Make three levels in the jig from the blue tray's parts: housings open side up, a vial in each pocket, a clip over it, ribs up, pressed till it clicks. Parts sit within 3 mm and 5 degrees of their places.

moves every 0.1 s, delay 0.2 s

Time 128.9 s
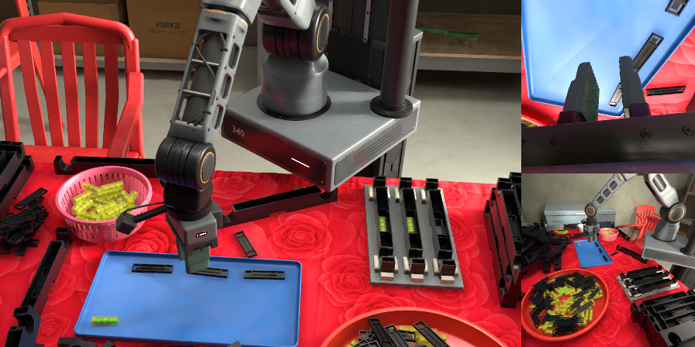C536 R467698459501600500462500592024e493594519

R453503480500514500500
R454506480500514500500
R460511483500514501500
R468514487500513501500
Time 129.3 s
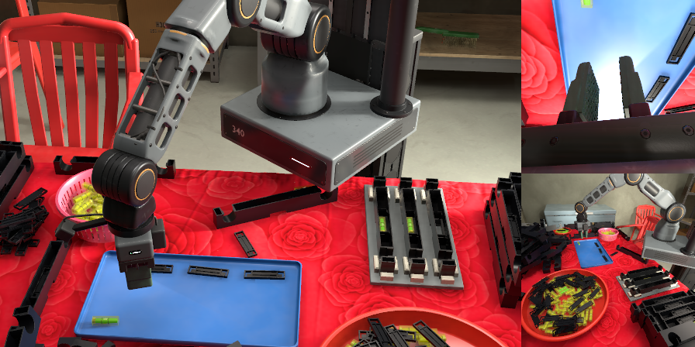C536 R446699450501600500483500598024e482607514

R481514491499510500500
R492512496499507500500
R498507499
R500502499500501501500
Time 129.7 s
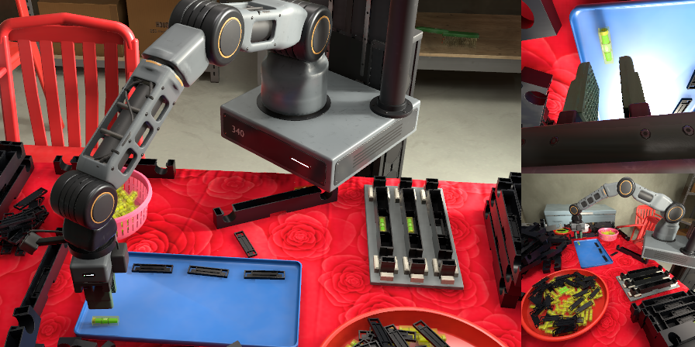C536 R436705447501600500499500600024e477619511

R500500499
hold
R500502500
R500508500
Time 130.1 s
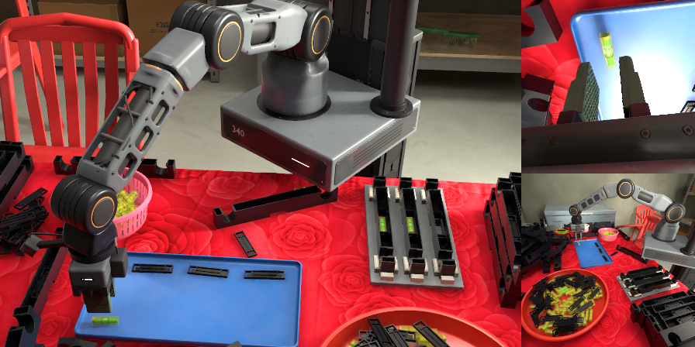C536 R436706446500600500500500600024e477619511

R500516500
R500520499
R500518499
R500512500
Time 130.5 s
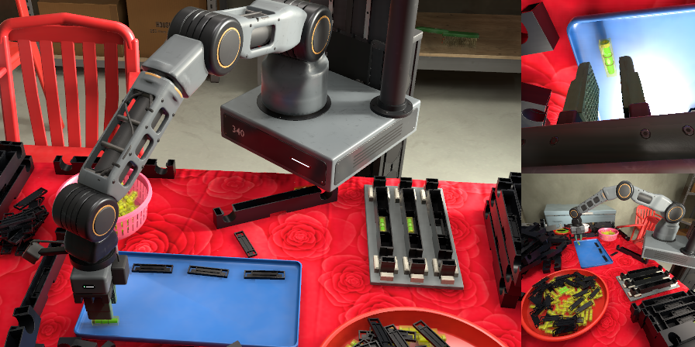C536 R436712446500600500500500600024e477623510

R500507500
hold
hold
hold
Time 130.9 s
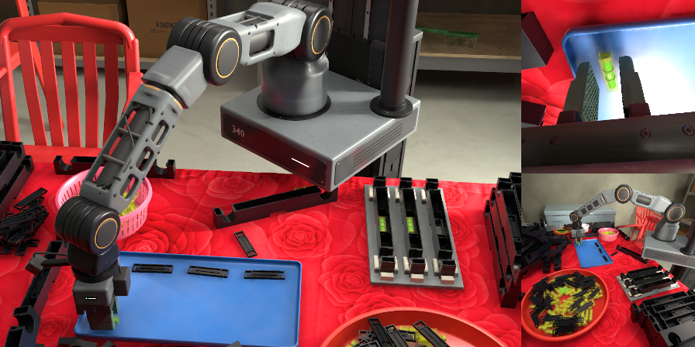C536 R436715446500600500500500600024e476626509

R500500500500500500485
hold
hold
hold
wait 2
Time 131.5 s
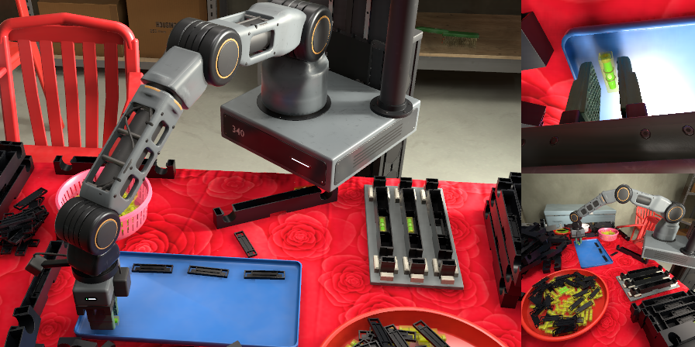C536 R436715446500600500500500600012e476626509

R500498500
R500492500500500500497
R501484501500499500500
R508471504500495500500
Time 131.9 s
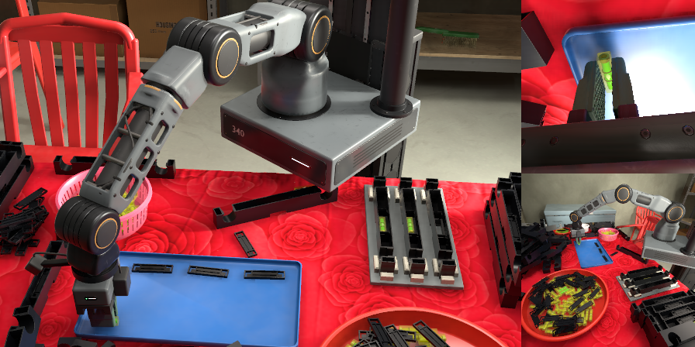C536 R436714446500600500500500600011e477625510

R517462507500491500500
R531465511500489500500
R542474515500487500500
R548484518500486499500
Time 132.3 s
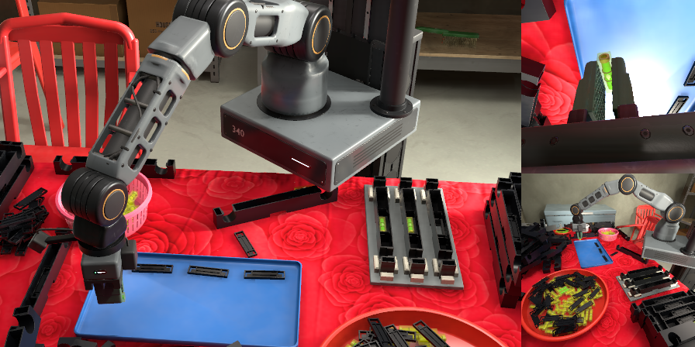C536 R444700449500600500488500599011e482609513

R550492520501487499500
R551498520501487500500
R553500520500486500500
R553500520500486499500
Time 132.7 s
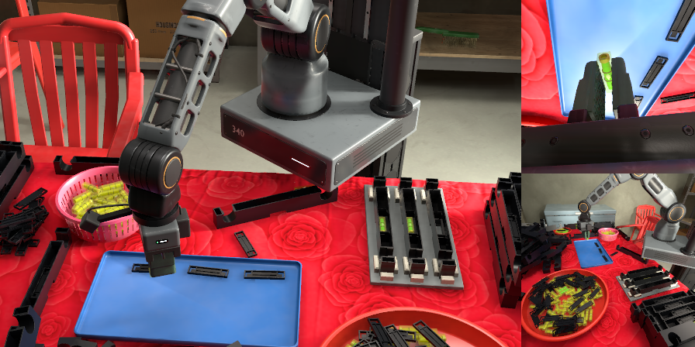C536 R466695457500600500468500595011e493594519

R552500519501487499500
R551501519501487500500
R552501520500486500500
R552500520500486499500
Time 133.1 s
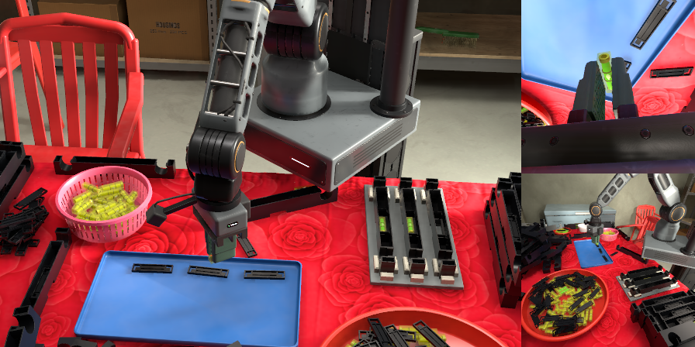C536 R489696466500600500449500586011e504585524

R552500519501487499500
R552500519501487500500
R552500519500487500500
R552500520500487499500
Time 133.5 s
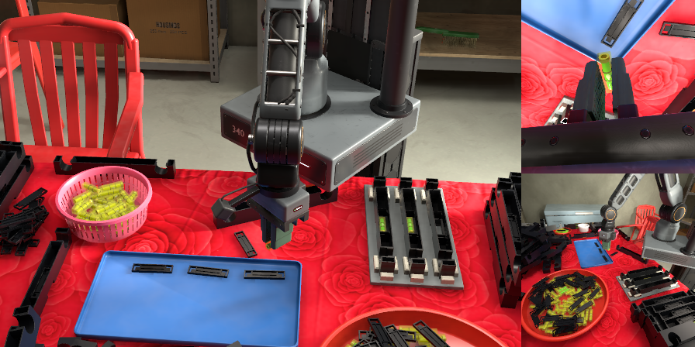C536 R512695475499600500432500573011e515580529

R552500520500486499500
R553500519500486499500
R553500519500487499500
R552500519501487500500
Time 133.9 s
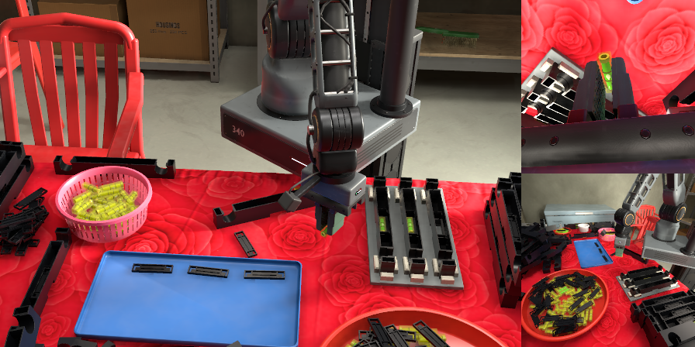C536 R535695484500600500418500557011e525577534

R552500520501486500500
R553501520500486499500
R553502520500487499500
R552505519501487499500
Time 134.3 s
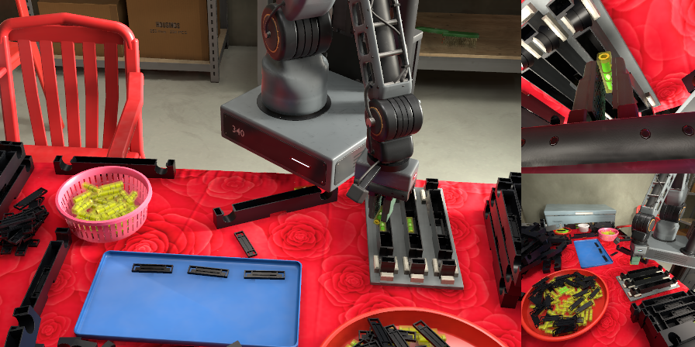C536 R558695492500600500408500539011e535577538

R550510518501486499500
R541517515500487500500
R530523510500488500500
R516522505500490499500
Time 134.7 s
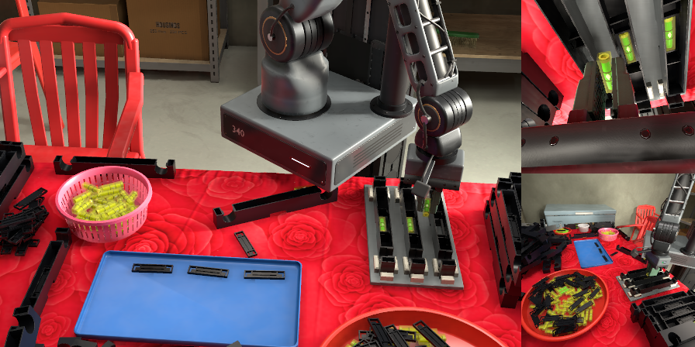C536 R578700500499600500402499520011e547581539

R505515501500493499500
R500507500
hold
hold
